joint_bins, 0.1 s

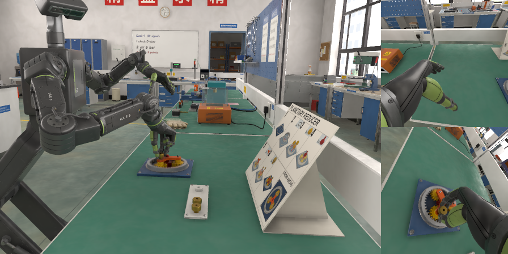R joints 30 56 -34 116 73 -67 -15, 420 -201 69, 0 0 -100, 56 83 0, 18, tips 15 30 124, 24 64 125, 6 64 125, -9 40 60, -21 40 55. L joints 22 69 0 127 74 -73 62, 437 272 254, 12 -53 -84, -98 -22 -1, 96, tips 15 12 123, 21 -106 124, 4 -106 125, -13 -107 122, -28 -104 102. Torso joints 404. Base. Camera 399 -1332 399, 11 97 -20, 99 -11 2

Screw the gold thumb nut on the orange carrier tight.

123 124 129 140 94 117 178 10 128 128 128 128 128 128 128 128 128 128 128 128 128 128 128 128 128 128 128 128 128 128 255 128 128 128 128 128 128 128 128 128 128 128 128 128 128 128 128 128 128 128
